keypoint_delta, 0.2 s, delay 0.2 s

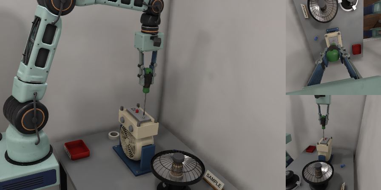R 44 444 1169, 1 100 -2, -83 0 -56, 30. Base. Camera 841, 3 40 92, 100 -7 0

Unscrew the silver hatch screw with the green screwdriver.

R501500500498500476499500525 B500500500
